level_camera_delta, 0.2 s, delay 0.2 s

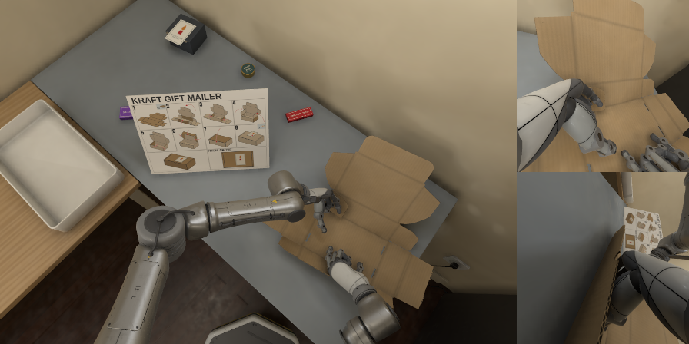R 258 1014 88, 33 75 57, -86 -1 51, 57, tips 11 1 134, 12 101 135, 7 47 79, -11 44 71. L 220 971 206, 43 63 -65, -60 -34 -73, 51, tips 11 -4 134, 17 -97 135, 7 -47 80, -11 -44 72. Base. Camera 1026, -1 93 35, 100 2 0

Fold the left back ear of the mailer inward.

R501509498498500500502t500499500i503502500m500500500r500500500 L446479502500500500501t501500500i499498500m500500500r500500500 B500500500
